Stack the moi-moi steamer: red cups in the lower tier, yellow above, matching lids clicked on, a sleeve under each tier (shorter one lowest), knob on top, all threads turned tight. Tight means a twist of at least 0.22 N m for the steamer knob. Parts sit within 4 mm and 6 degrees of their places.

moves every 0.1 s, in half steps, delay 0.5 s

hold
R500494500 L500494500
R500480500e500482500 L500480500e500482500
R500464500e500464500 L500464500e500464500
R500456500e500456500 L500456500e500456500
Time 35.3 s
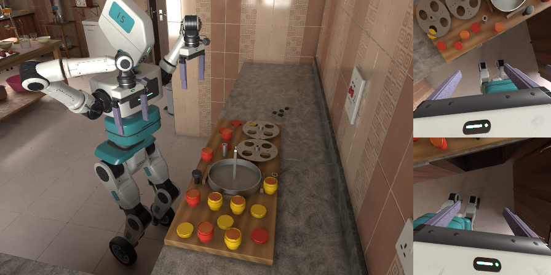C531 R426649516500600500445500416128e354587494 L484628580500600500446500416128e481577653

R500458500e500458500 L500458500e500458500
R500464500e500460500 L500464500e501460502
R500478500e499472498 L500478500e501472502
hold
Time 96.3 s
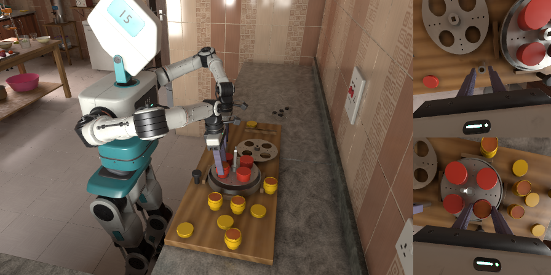C531 R515686489517599496478500403054e463601431 L520690544500600500478500402037e501607615

hold
R500502500500500500514 L500500500500500500463
hold
hold
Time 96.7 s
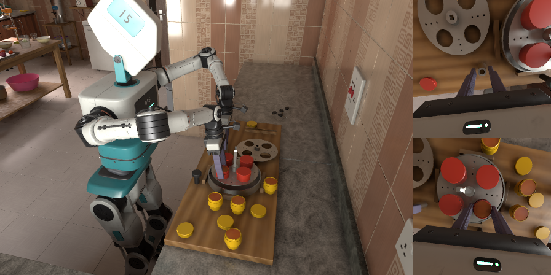C531 R515689489517599496478500403054e463602431 L520692543500600500478500402037e502608615

hold
hold
hold
R500498500
R500492500
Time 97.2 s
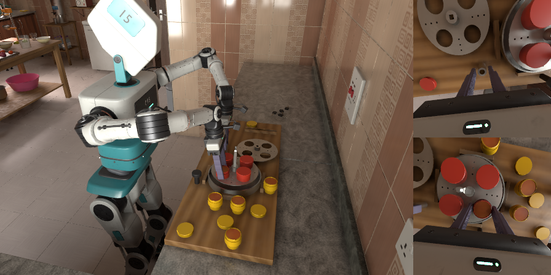C531 R515689489517599496478500403068e463602431 L520692544500600500478500402025e502608615

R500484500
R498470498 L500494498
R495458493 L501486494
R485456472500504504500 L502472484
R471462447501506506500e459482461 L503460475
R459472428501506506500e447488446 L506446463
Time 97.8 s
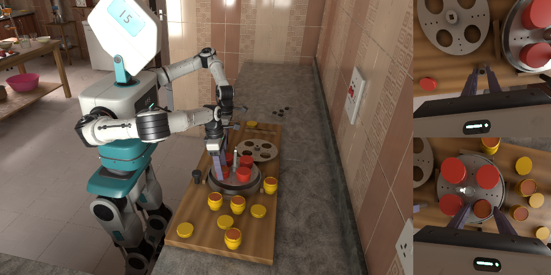C531 R515688489517599496478500403068e463602431 L520692544500600500478500402025e502608615

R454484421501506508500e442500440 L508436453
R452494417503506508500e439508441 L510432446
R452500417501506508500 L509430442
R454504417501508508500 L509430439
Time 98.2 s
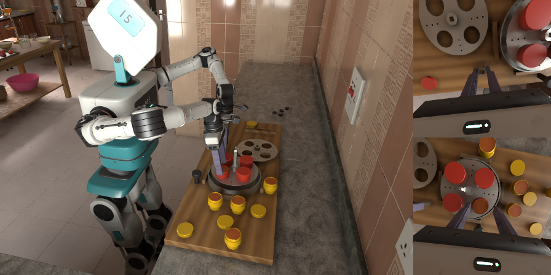C531 R513679484515599496476500403068e457598426 L520688541500600500478500402025e502606612

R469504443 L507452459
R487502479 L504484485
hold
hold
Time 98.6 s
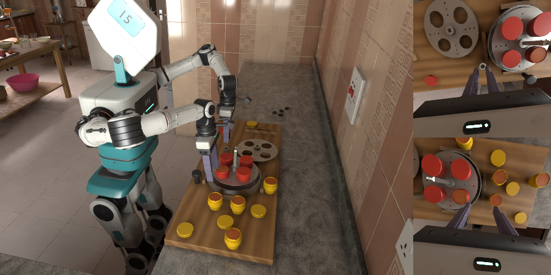C531 R503676467510599498471501404068e443599412 L522674531500600500478500402000e502599601

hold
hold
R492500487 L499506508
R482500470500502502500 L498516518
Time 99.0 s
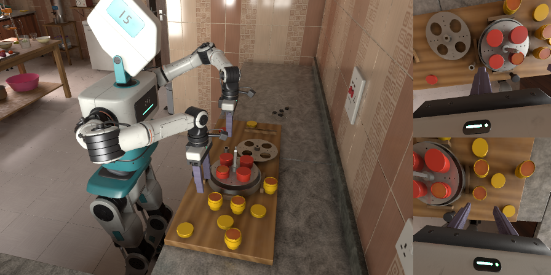C531 R497677457508600498469501405068e437601408 L523665523500600500478500402000e502597596

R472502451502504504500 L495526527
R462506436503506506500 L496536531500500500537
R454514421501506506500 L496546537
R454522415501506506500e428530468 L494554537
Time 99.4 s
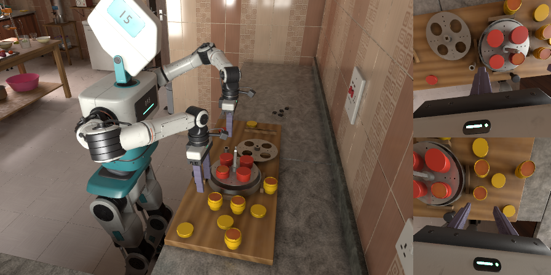C531 R497677457508600498469500405068e437602407 L523666524500600500478500403000e502598596

R457528427503506506500 L495552529502500500500
R467534442501506506500 L496546521
R477534460 L499534512
R487528479498502502500 L501524506
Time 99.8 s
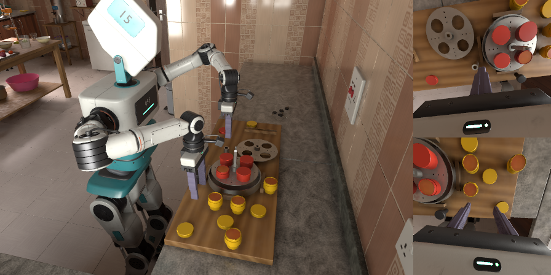C531 R490678445505600499466501406068e424607400 L523672530500600500478500403000e502601603

R495516493 L500512502
R500506496500500502500
hold
L500500500
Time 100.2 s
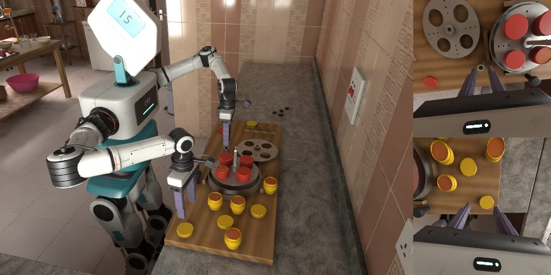C531 R481684430501600500461501408068e413614396 L522683536500600501478501402037e503605608

R500502502 L500502500
R500518502 L498514500
R500536502 L498526502
R500550502 L500528500e502506500
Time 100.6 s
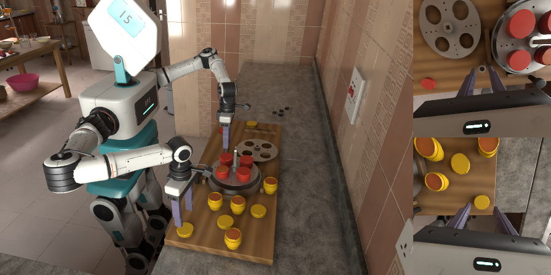C531 R480687428500600500461500408068e413614396 L522685536500600501478501402037e503606608

R500558502500500498500 L500522500e502504498
R500550500 L500514500e502504498
R500536500 L500510500500500500463
R500522500
